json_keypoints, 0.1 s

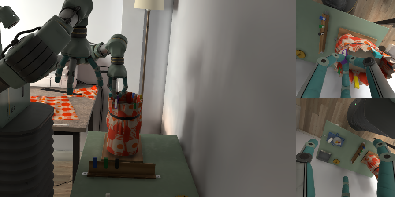R 356 -139 477, 0 0 -100, 0 100 0, 142, tips 0 -82 147, 71 41 147, -71 41 147. L 442 300 314, 2 -3 -100, -78 62 -3, 6, tips 0 9 144, 10 -5 145, -11 -6 145. Base. Camera 581 -1113 751, 1 95 -30, 100 2 8
{"right": {"points": [356.7, -139.2, 597.4, 356.3, -220.3, 477.4, 356.4, -58.2, 477.4], "thumb": [0.0, -81.8, 146.7], "index": [70.7, 40.8, 146.7], "middle": [-70.7, 40.8, 146.7]}, "left": {"points": [440.2, 302.7, 433.6, 432.2, 307.7, 313.2, 452.7, 291.6, 314.0], "thumb": [0.0, 9.1, 144.3], "index": [10.2, -5.4, 145.3], "middle": [-11.1, -6.1, 145.2]}, "base": [0.0, 0.0, 0.000]}

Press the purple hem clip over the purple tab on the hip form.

{"right": {"points": [356.9, -139.2, 597.3, 356.6, -220.3, 477.3, 356.6, -58.2, 477.3]}, "left": {"points": [440.0, 302.3, 416.1, 426.3, 311.7, 295.5, 458.2, 286.6, 296.8], "thumb": [0.0, -9.9, 132.3], "index": [-21.8, 8.7, 119.3], "middle": [20.9, 8.0, 120.2]}, "base": [0.0, 0.1, 0.000]}
